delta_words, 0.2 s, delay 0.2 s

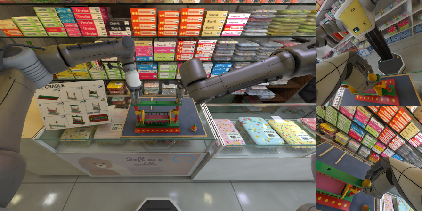R 114 367 439, -1 100 0, 16 0 99, 19, tips 15 32 134, 26 67 135, 7 66 135, -11 47 60. L -126 369 437, 1 100 0, -43 1 90, 18, tips 16 -33 134, 26 -69 136, 7 -64 135, -11 -47 60. Base. Head 0 43. Camera 1484, 0 68 73, 100 0 0

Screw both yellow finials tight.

R right 1 near 1 cw 18 tipright 1 close 14t500504499i499499499m499498499r500499500 L left 2 cw 17 close 14t500498500i500502499m500501500r500501500 B500500500 E501500
